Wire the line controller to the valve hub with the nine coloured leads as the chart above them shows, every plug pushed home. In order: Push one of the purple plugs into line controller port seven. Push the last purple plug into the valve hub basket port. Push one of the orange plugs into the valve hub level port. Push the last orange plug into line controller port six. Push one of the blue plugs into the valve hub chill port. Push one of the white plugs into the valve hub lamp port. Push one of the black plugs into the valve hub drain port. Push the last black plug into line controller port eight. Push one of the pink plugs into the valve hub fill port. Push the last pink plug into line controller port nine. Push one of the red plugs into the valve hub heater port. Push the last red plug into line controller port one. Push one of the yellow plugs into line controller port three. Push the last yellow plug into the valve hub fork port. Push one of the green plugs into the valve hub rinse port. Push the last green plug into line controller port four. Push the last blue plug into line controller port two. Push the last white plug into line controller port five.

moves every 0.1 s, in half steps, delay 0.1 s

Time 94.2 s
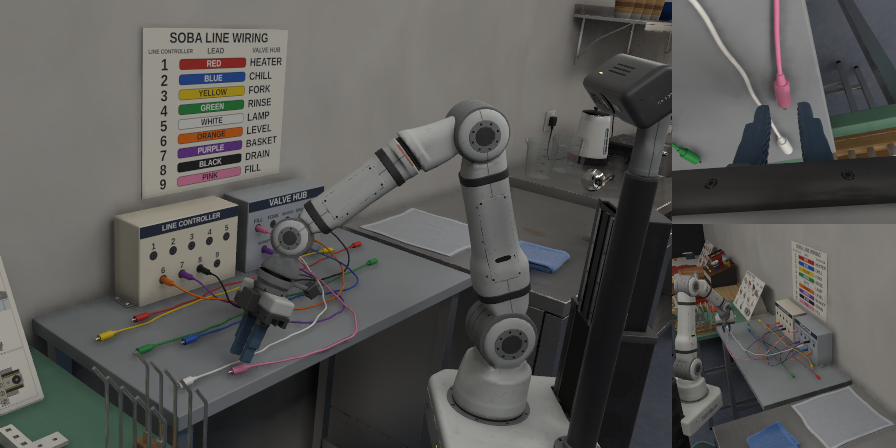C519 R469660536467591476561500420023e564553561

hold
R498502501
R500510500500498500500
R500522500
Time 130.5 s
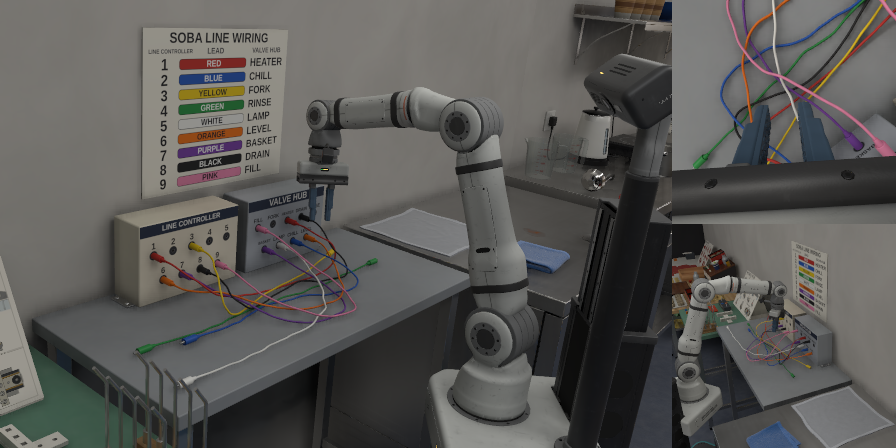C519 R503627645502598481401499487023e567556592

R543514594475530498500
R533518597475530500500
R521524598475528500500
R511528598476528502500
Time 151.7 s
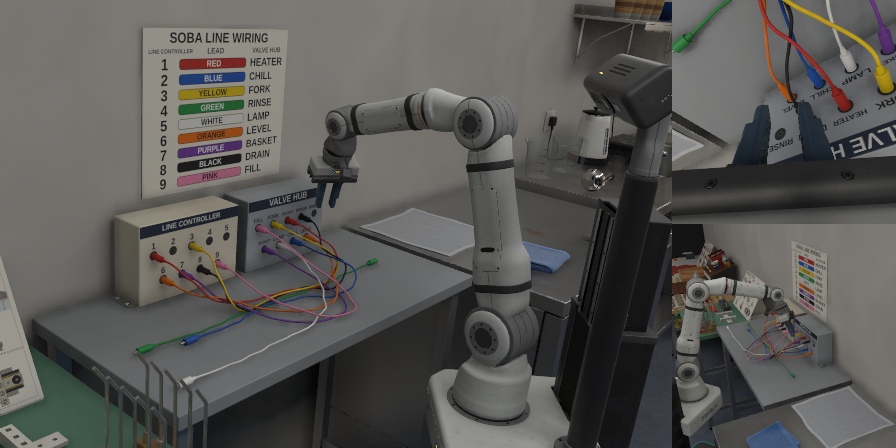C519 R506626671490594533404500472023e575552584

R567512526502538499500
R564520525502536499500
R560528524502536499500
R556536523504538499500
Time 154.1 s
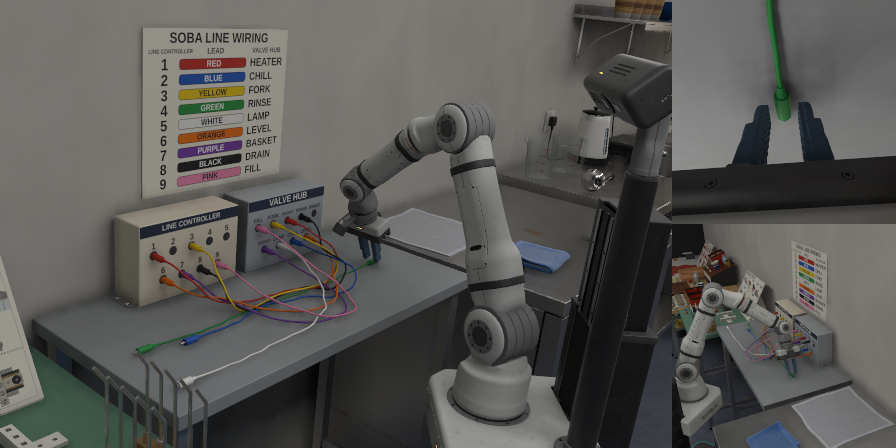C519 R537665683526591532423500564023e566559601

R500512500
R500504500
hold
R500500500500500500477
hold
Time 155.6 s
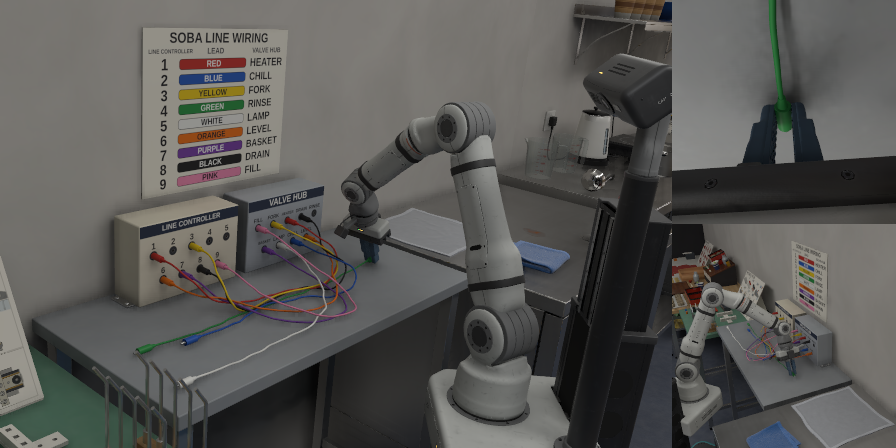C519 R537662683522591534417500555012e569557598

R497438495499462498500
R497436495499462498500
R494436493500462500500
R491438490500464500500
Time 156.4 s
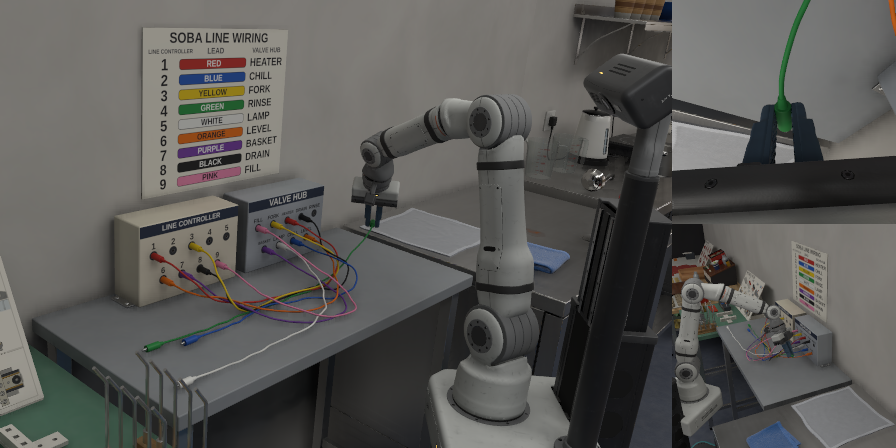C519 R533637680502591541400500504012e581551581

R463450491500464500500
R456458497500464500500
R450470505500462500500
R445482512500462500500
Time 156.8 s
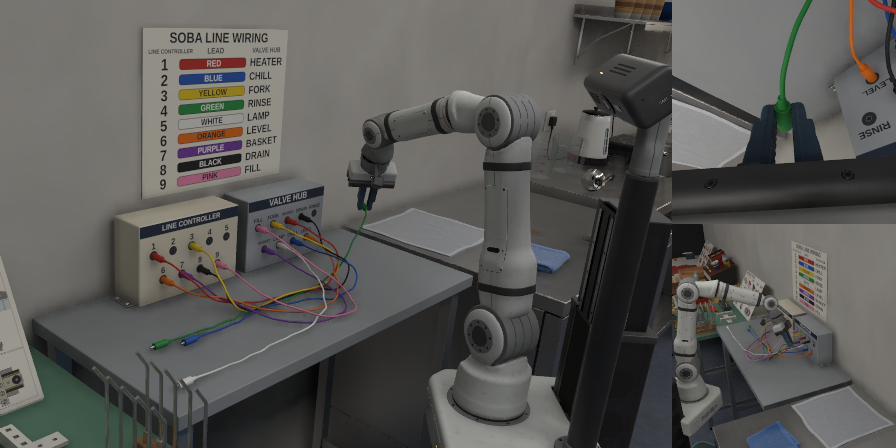C519 R523626679490591540403500474012e581551580

R445502518500462500500
R448520522500462500500
R455536524500462500500
R461542525500464500500
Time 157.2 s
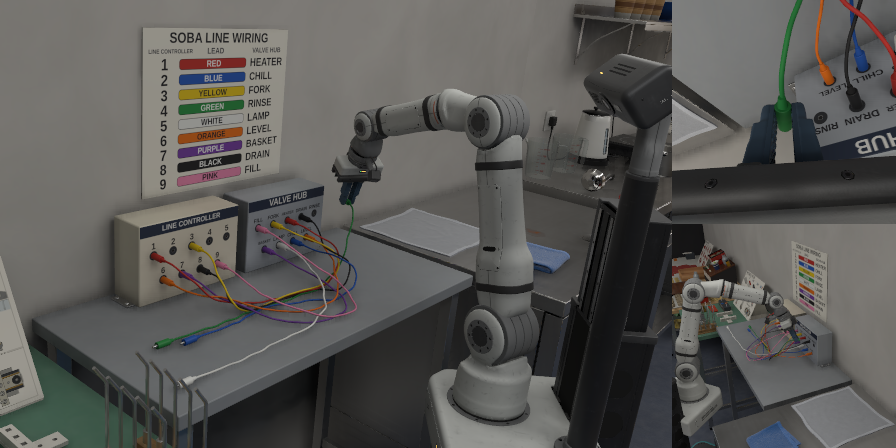C519 R514628682481591536412500452012e576553587

R470546520500464500500
R476546519501464502500
R483538515501466502500
R488528509500472500500
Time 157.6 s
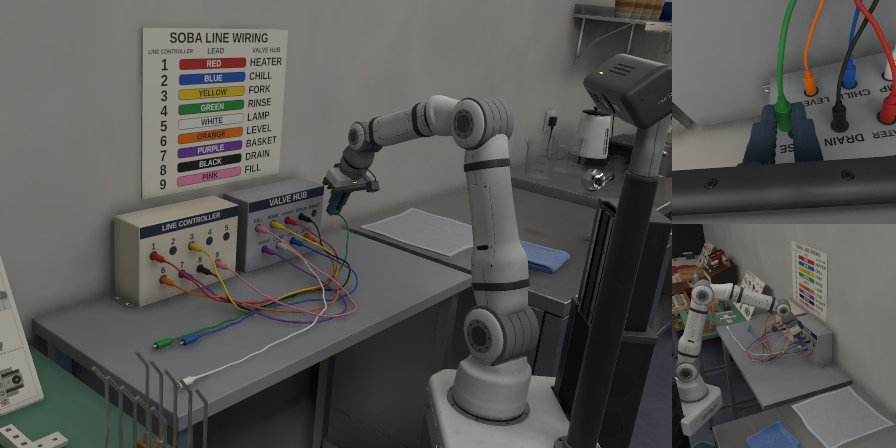C519 R508638686472591529428500431012e572556595

R493514504500484500500
hold
R500500500
hold
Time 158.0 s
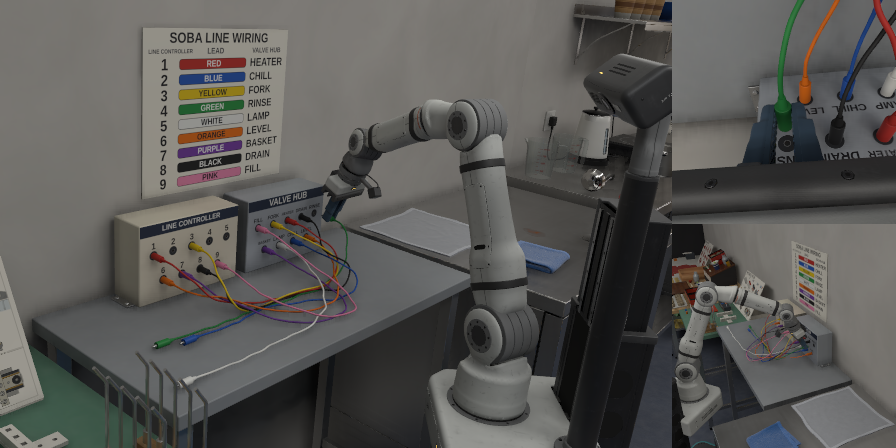C519 R506641687469591527435500424012e572556597

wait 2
R492500508
R482500517
R478502518
R481500515
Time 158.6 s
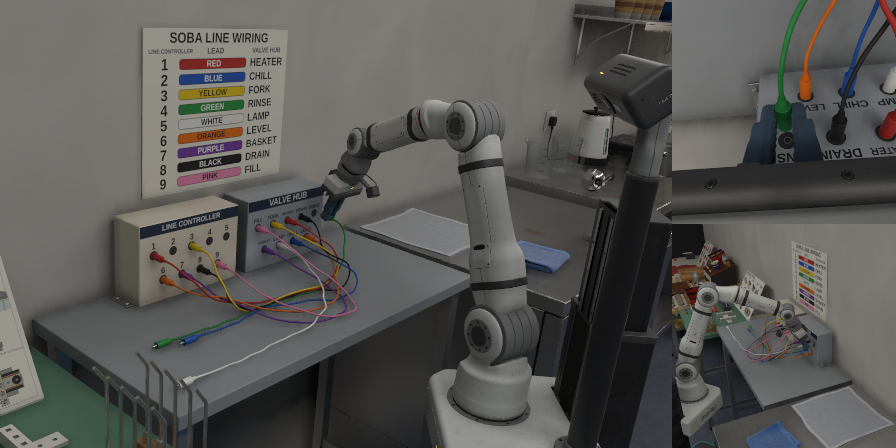C519 R504641690469591526435500424012e569558600

R483498515
R482500517
R481500515
R481500515
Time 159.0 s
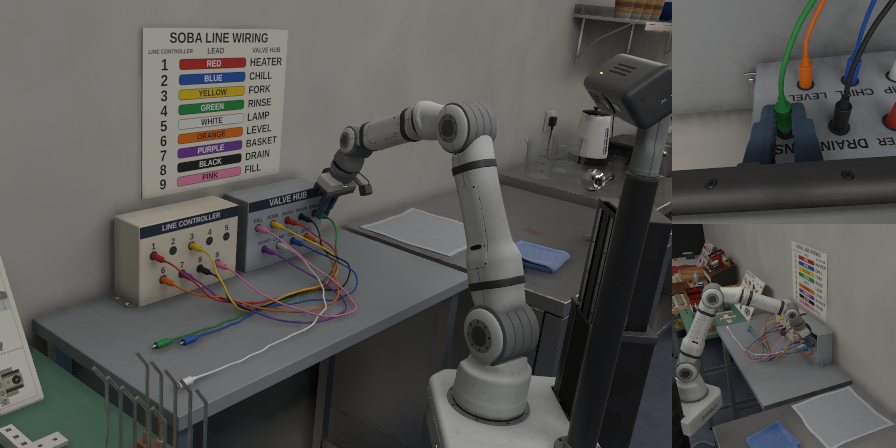C519 R501641692469592526435500424012e567560603

R483500515
R487500512
R493500506
R497500503
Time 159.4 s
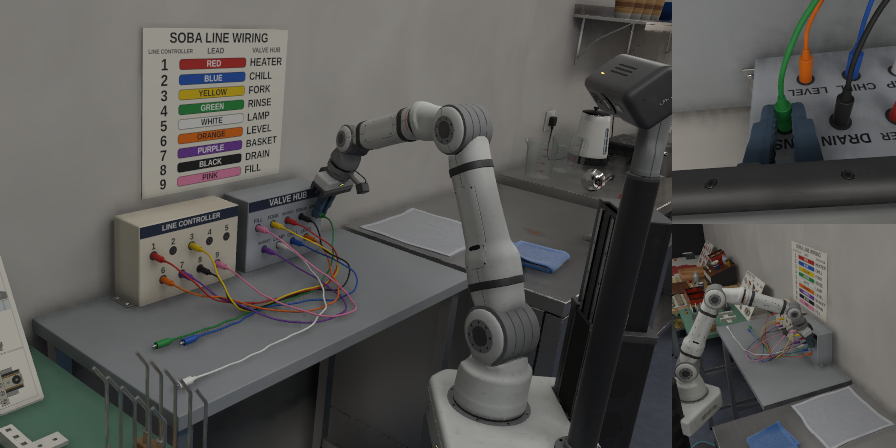C519 R499641693470592525435500424012e566560604

hold
hold
R498500501501500502511
R500500500
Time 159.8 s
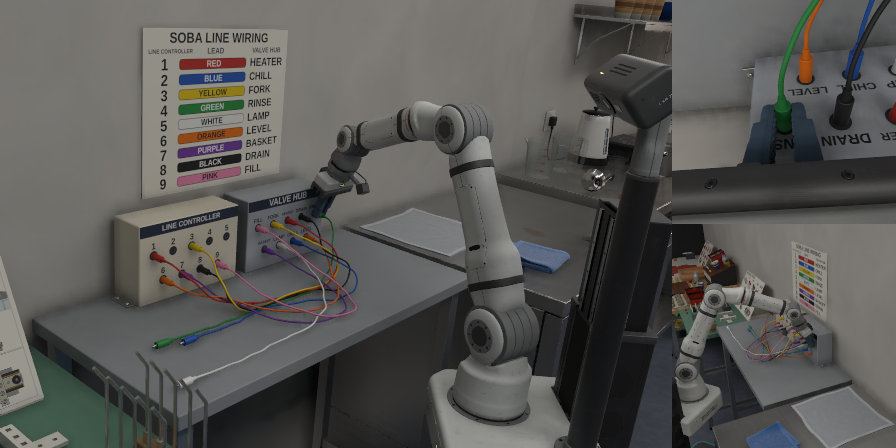C519 R499641693469592526435500424012e567560603

hold
R501496496
R504476483
R504458466
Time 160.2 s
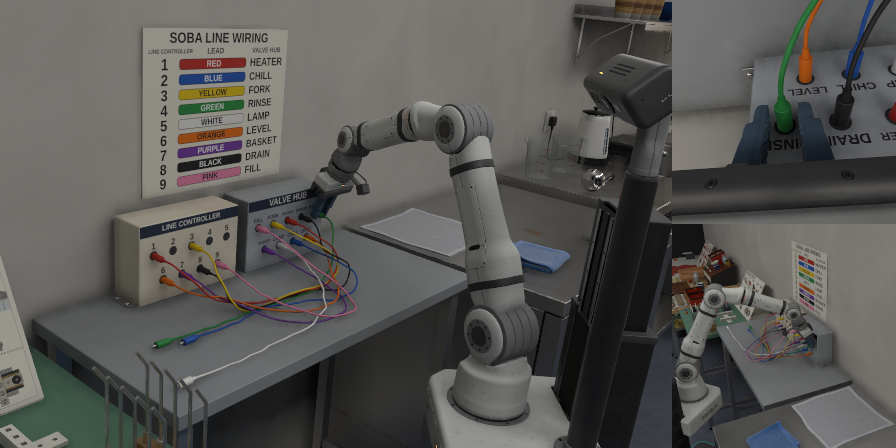C519 R500640693469591526435499424023e568559602

R491452440500492500500
R474456418499482498500
R463466404499476498500
R455476400500472500500
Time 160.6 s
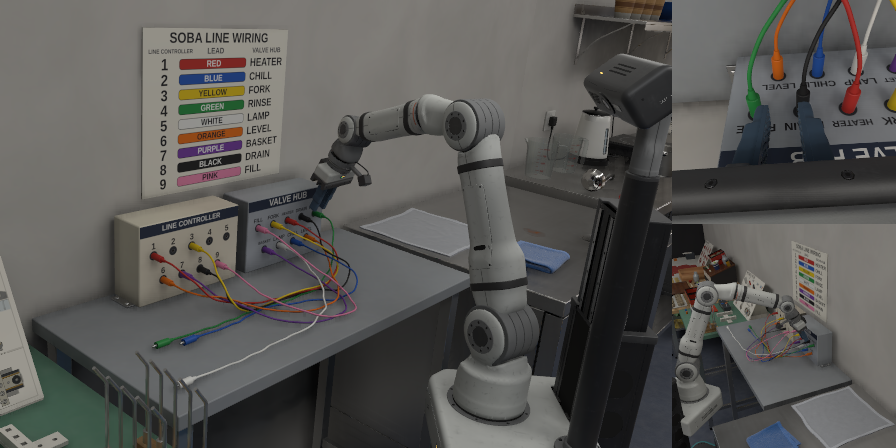C519 R495630677467591523443500418023e571555591

R452484401500470500500
R449490400500470500500
R449492400498470501500
R448494402498470501500
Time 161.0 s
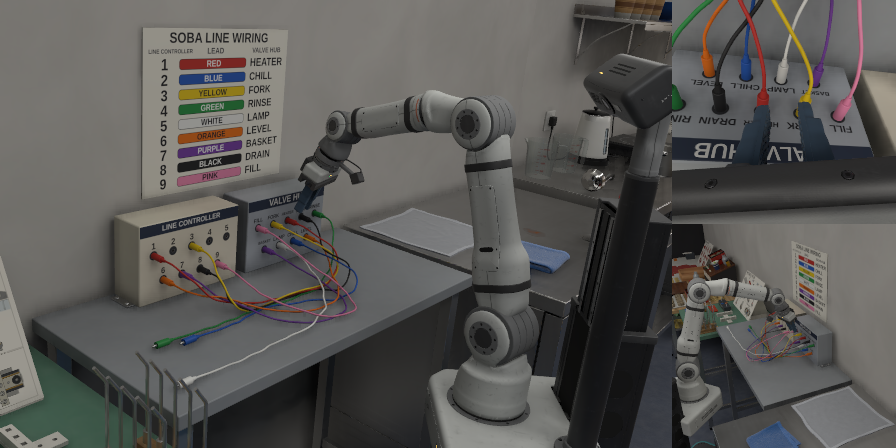C519 R486628658463591517460501409023e573553583

R446494403498470501500
R445496401500470500500
R447496400500470500500
R448498402498470501500
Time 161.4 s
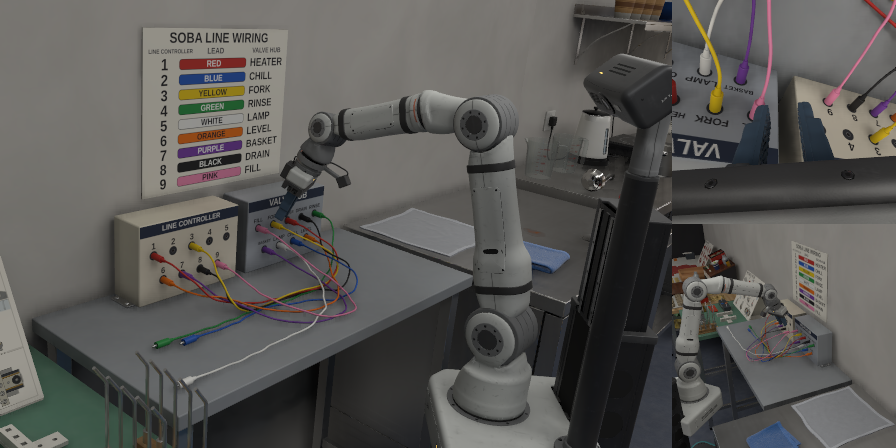C519 R474627635460592508483501402023e572552579

R446500403498470501500
R445500401498470501500
R445500401500470500500
R446502403500470500500
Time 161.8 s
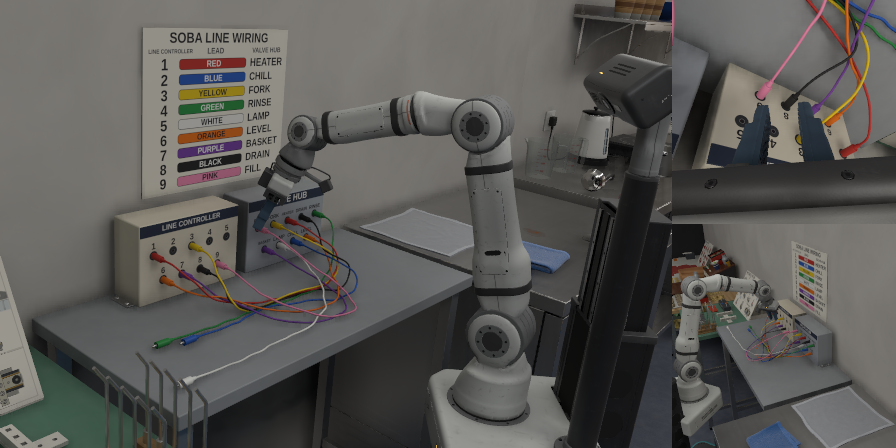C519 R464627617460592500501500400023e569552576

R446506403498470501500
R446508403499470502500
R448510402499470502500
R448512402498470501500
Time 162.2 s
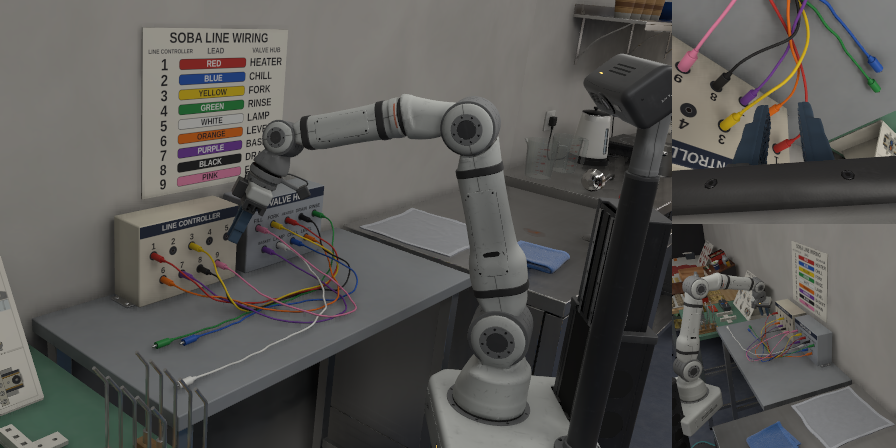C519 R453628596460591491523500403023e562554574

R446518404500470500500
R446524404500470500500
R449532406498472501500
R452540409498472501500
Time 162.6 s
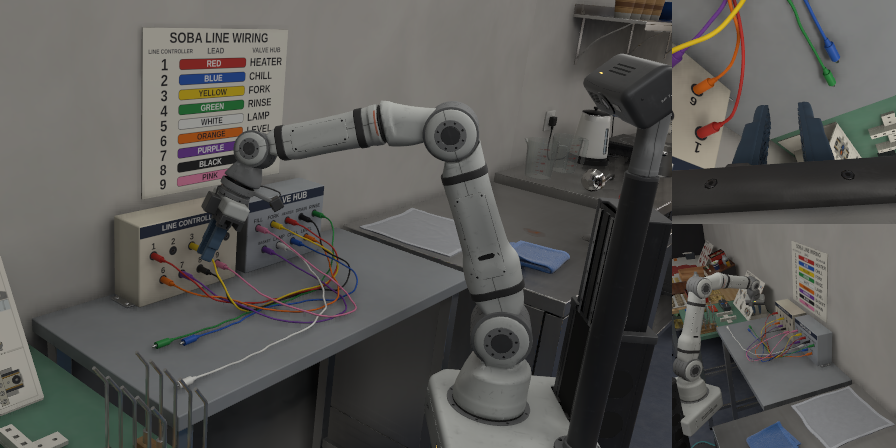C519 R441632576464592483543500410023e551558571

R456554417498470501500
R460568426500470500500
R469582444500470500500
R478586462499470502500
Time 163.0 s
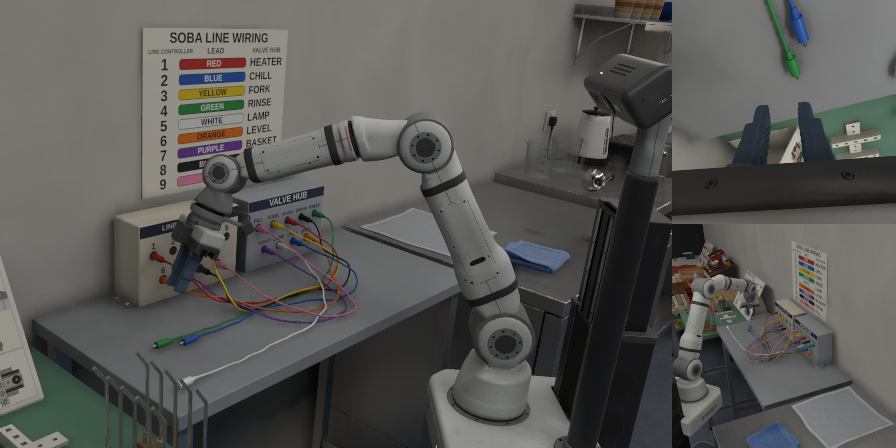C519 R432645559469592476561500421023e539564568

R489574482499474502500
R496556493500480500500
R499530498500488500500
hold
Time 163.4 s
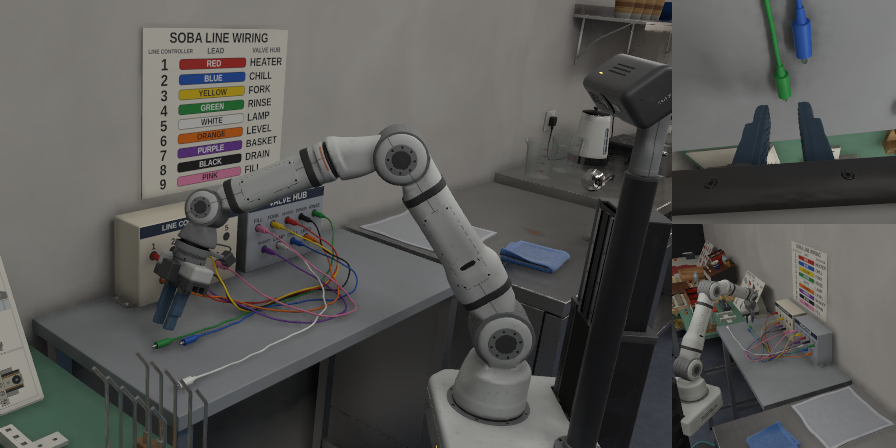C519 R430659555473592470574500433023e532569568

hold
hold
R500512500
R500524500
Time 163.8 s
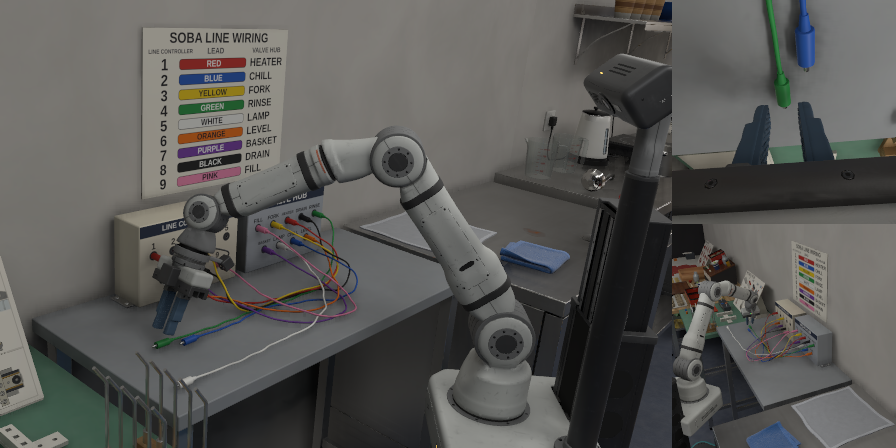C519 R430660555473591470575500433023e532569568

R500530500
R502528499
R502518501
R500510500
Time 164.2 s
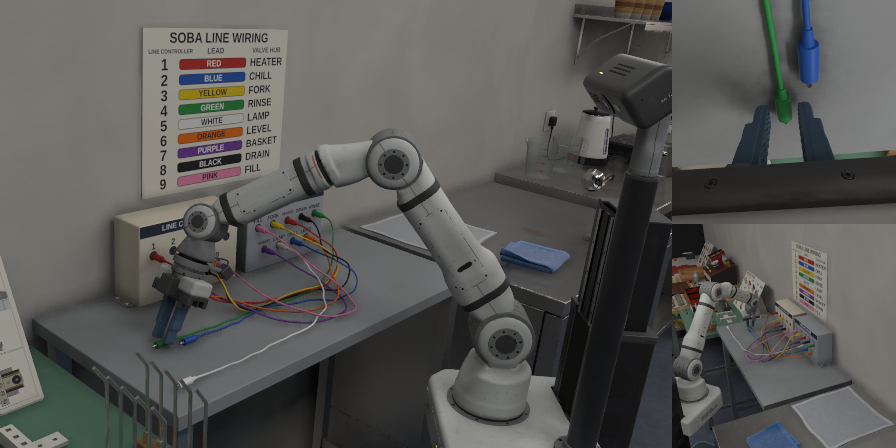C519 R431666555473591470575500433023e530570568

hold
R500502500500498500500
R500500500500498500477
hold
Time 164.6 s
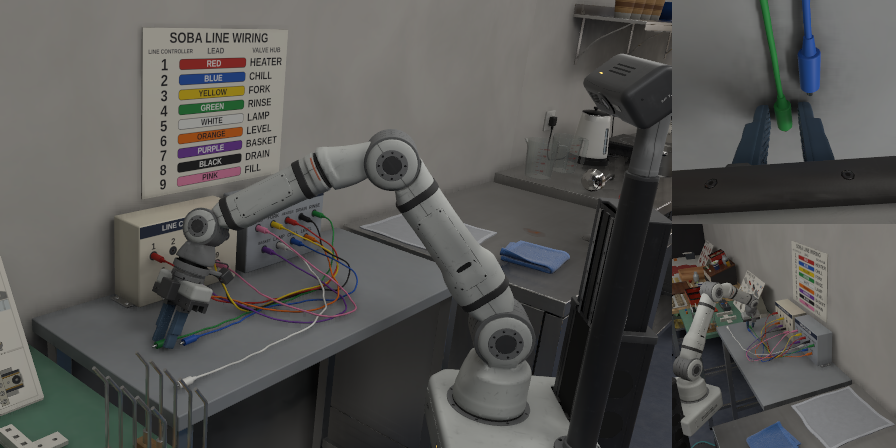C519 R430667555473591469575500434023e530571569

hold
hold
hold
hold
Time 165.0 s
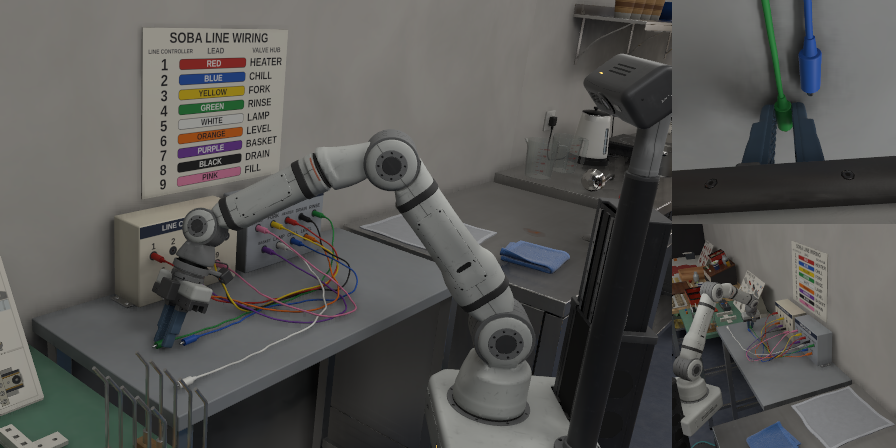C519 R430667555473591469575500434013e529571568

hold
hold
R502476501500512500500
R503452503500522500500
R506428507500530500500
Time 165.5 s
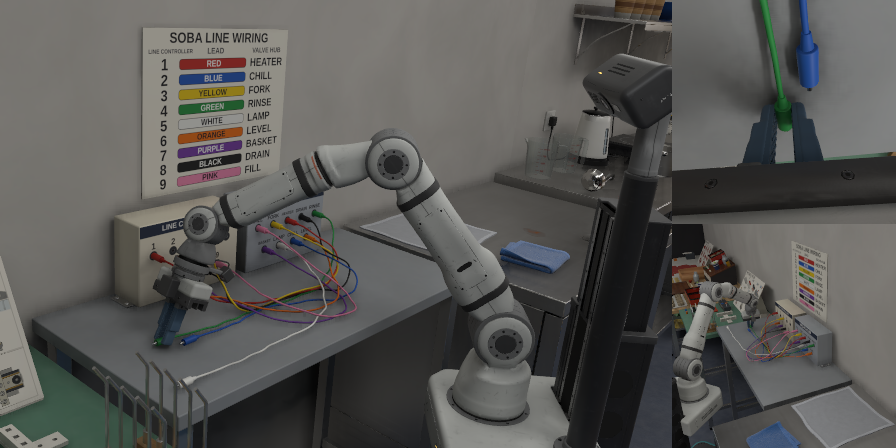C519 R431662556471591472570500428012e532568568

R505420513500534500500
R510416524500538500500
R517416533500538500500
R522422544500538500500
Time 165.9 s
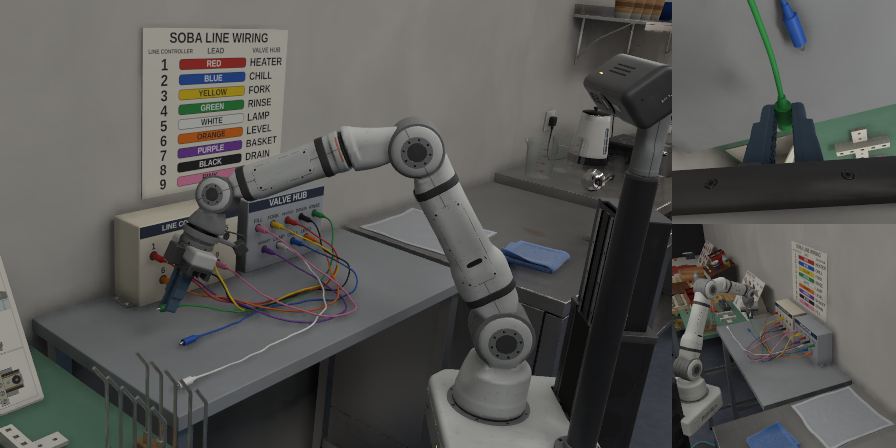C519 R433645560465591480549500413012e542562567

R524430552500538500500
R531440562500538500500
R534450568500536500500
R540458572500536500500
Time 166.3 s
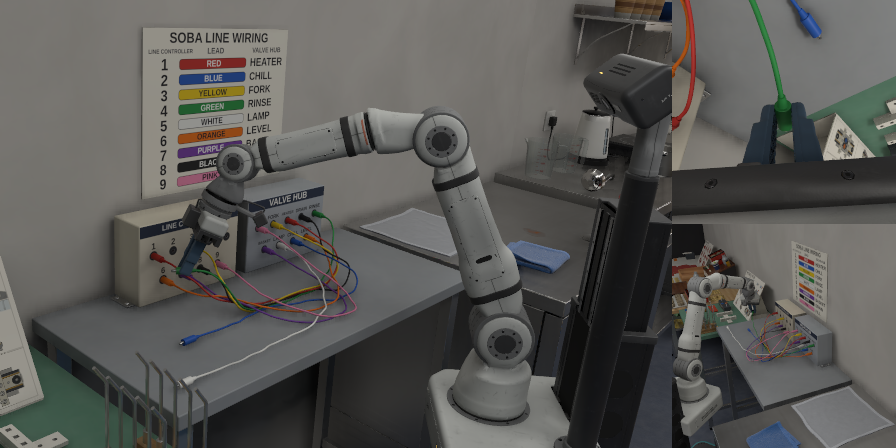C519 R439632573460591490524500403012e553557569

R540466574500538500500
R543474578502538499500
R543480580501538498500
R542484582499538498500
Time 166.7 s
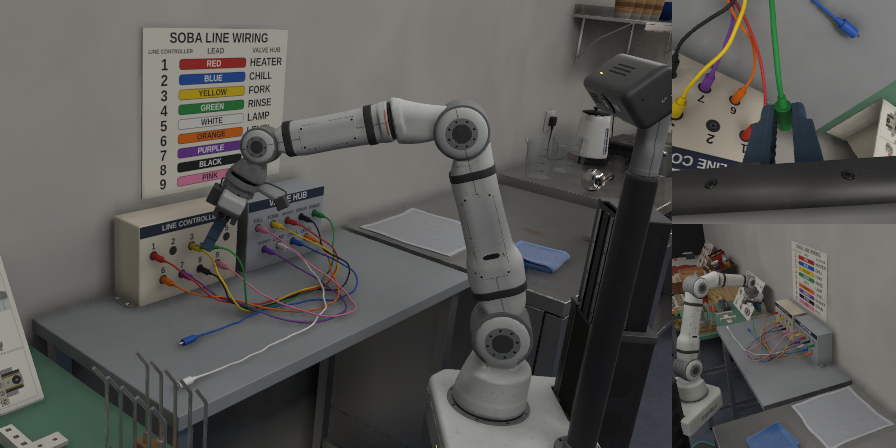C519 R447626589459591501496500400012e561554571

R538486583500538500500
R532490585502536499500
R524498585502536499500
R507520581500538500500
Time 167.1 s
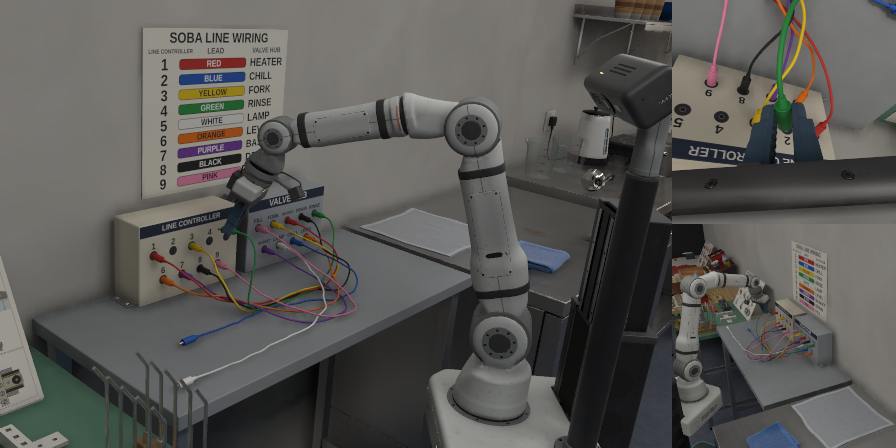C519 R455624608462591513467500406012e565553573

R492542572500538500500
R480560557502538499500
R478564541502536499500
R480556526500532500500
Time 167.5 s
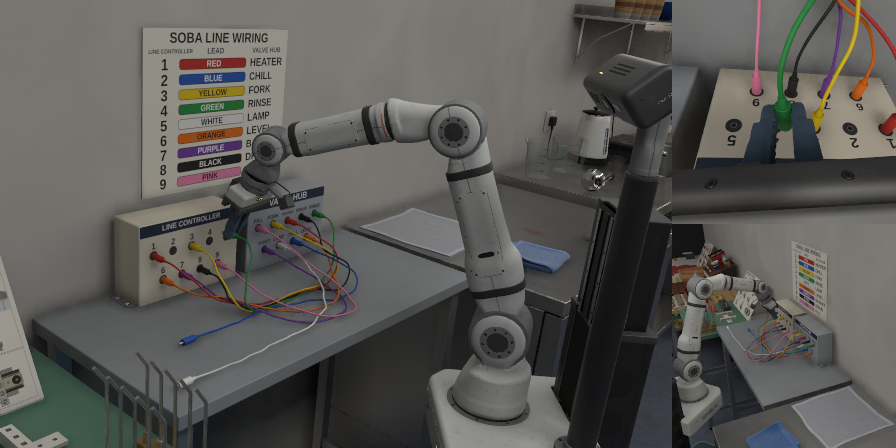C519 R451637620467592523443500418012e557556577

R484542517500526500500
R491522506500516500500
hold
hold
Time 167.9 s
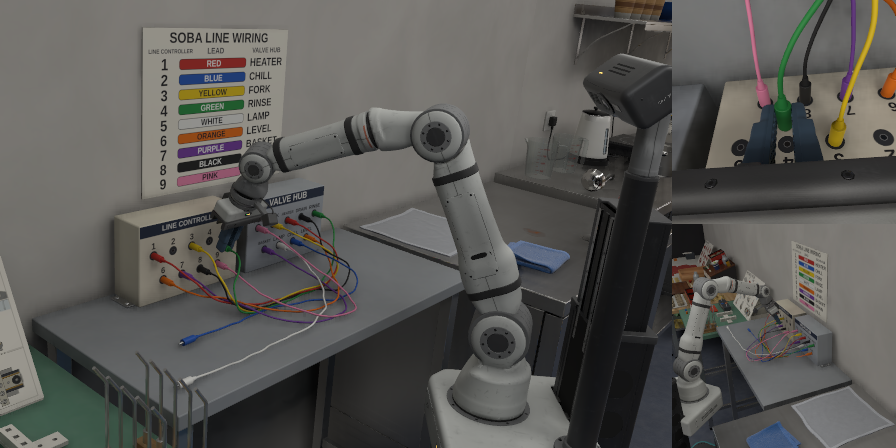C519 R449641621470592526435500424012e552558578

hold
R490500509
R482500517
R478500520
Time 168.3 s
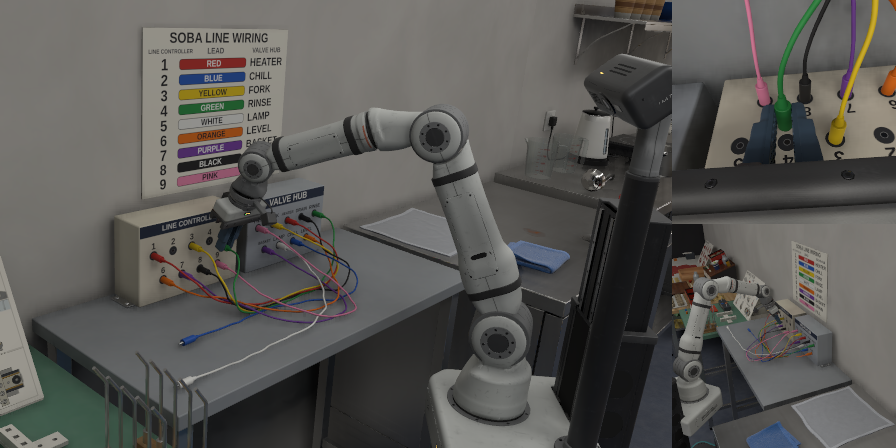C519 R447641623470592526435500424012e550559579

R480498518
R481498515501500502500
R483500515
R483500515
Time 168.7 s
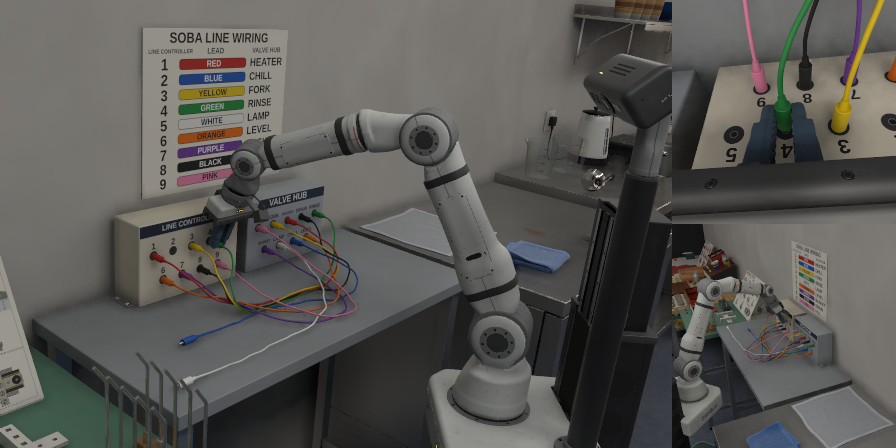C519 R444641626469592526435500424012e546561581

R482500517
R481500515
R487500512
R493500506
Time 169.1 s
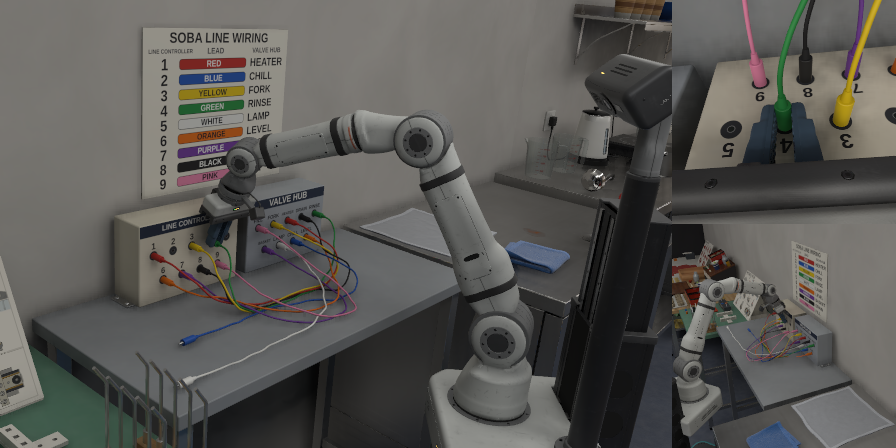C519 R442641627470592525435500424012e544562582

R497500503
hold
hold
R499500502502500501511
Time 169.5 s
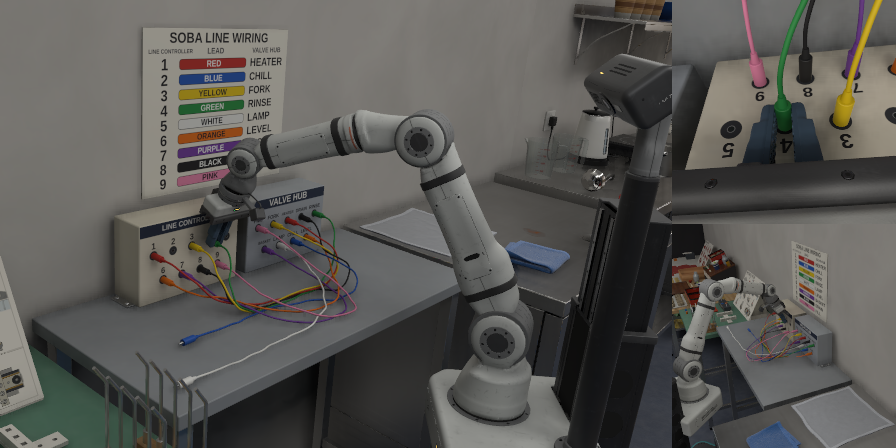C519 R442641627470592526435500424012e545562582

R498500501
R500500500500500500500
R503496497
R509482494
